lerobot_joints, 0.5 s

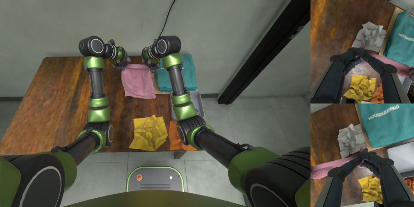R joints -19 30 99 28 -88 123, 661 21 290, 36 1 -93, -18 -98 -8, 0, tips 0 -8 146, 12 4 147, -12 5 147. L joints 3 26 106 40 -97 114, 661 176 292, 37 0 -93, 26 -96 10, 0, tips 0 8 146, 12 -5 147, -12 -5 147. Torso joints 621. Base. Head 0 60. Camera 102 1 859, 50 0 -87, 0 -100 0
{"right_j1.pos": -19.3, "right_j2.pos": 30.4, "right_j3.pos": 98.7, "right_j4.pos": 28.1, "right_j5.pos": -87.8, "right_j6.pos": 122.6, "right_grip.pos": 0, "right_thumb_x.pos": 0.0, "right_thumb_y.pos": -8.0, "right_thumb_z.pos": 145.8, "right_index_x.pos": 11.5, "right_index_y.pos": 3.9, "right_index_z.pos": 147.1, "right_middle_x.pos": -11.5, "right_middle_y.pos": 5.5, "right_middle_z.pos": 147.0, "left_j1.pos": 2.6, "left_j2.pos": 25.8, "left_j3.pos": 106.5, "left_j4.pos": 39.7, "left_j5.pos": -96.9, "left_j6.pos": 113.7, "left_grip.pos": 0, "left_thumb_x.pos": 0.0, "left_thumb_y.pos": 7.9, "left_thumb_z.pos": 145.5, "left_index_x.pos": 11.5, "left_index_y.pos": -5.4, "left_index_z.pos": 147.5, "left_middle_x.pos": -11.5, "left_middle_y.pos": -4.9, "left_middle_z.pos": 146.8, "t1.pos": 620.5, "forward.pos": 0.0, "left.pos": 0.0, "turn_left.pos": 0.0, "pan.pos": 0.0, "tilt.pos": 60.1}

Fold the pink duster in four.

{"right_j1.pos": -18.0, "right_j2.pos": 35.9, "right_j3.pos": 88.4, "right_j4.pos": 29.7, "right_j5.pos": -85.1, "right_j6.pos": 118.4, "right_grip.pos": 0, "right_thumb_x.pos": 0.0, "right_thumb_y.pos": 4.8, "right_thumb_z.pos": 140.2, "right_index_x.pos": 11.5, "right_index_y.pos": -5.3, "right_index_z.pos": 142.7, "right_middle_x.pos": -11.5, "right_middle_y.pos": -4.3, "right_middle_z.pos": 142.7, "left_j1.pos": 2.8, "left_j2.pos": 31.3, "left_j3.pos": 96.5, "left_j4.pos": 40.0, "left_j5.pos": -95.2, "left_j6.pos": 109.3, "left_grip.pos": 0, "left_thumb_x.pos": 0.0, "left_thumb_y.pos": -4.0, "left_thumb_z.pos": 140.1, "left_index_x.pos": 11.5, "left_index_y.pos": 5.1, "left_index_z.pos": 142.7, "left_middle_x.pos": -11.5, "left_middle_y.pos": 4.1, "left_middle_z.pos": 142.7, "t1.pos": 620.5, "forward.pos": -0.1, "left.pos": -0.2, "turn_left.pos": 0.0, "pan.pos": 0.1, "tilt.pos": 60.1}
